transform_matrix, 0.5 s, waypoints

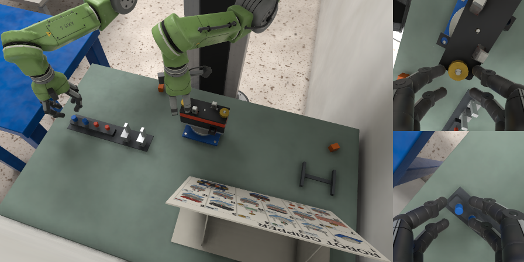R 498 -337 880, 0 0 -100, -72 70 0, 29, tips 19 -23 146, 18 22 146, -18 22 147, -18 -23 147. L 405 13 928, 0 0 -100, 90 43 0, 37, tips 19 27 147, 18 -27 147, -18 -25 146, -18 25 146. Base. Camera 834 206 1603, -46 -15 -88, -30 95 -1
right matrix: -0.696 -0.718 0.001 0.498 -0.718 0.696 -0.002 -0.337 0.000 -0.002 -1.000 0.880; gripper: 0.029; thumb: 0.019 -0.023 0.146; index: 0.018 0.022 0.146; middle: -0.018 0.022 0.147; ring: -0.018 -0.023 0.147
left matrix: -0.435 0.901 0.000 0.405 0.901 0.435 -0.002 0.013 -0.002 -0.001 -1.000 0.928; gripper: 0.037; thumb: 0.019 0.027 0.147; index: 0.018 -0.027 0.147; middle: -0.018 -0.025 0.146; ring: -0.018 0.025 0.146
base: 0.000 0.000 0.000

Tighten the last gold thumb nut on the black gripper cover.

right thumb: 0.018 -0.023 0.146; index: 0.018 0.023 0.146; middle: -0.018 0.023 0.146; ring: -0.018 -0.023 0.146
left matrix: -0.391 0.920 -0.002 0.404 0.920 0.391 -0.001 0.013 0.000 -0.002 -1.000 0.928; gripper: 0.009; thumb: 0.018 0.014 0.145; index: 0.018 -0.011 0.144; middle: -0.018 -0.010 0.144; ring: -0.018 0.010 0.144
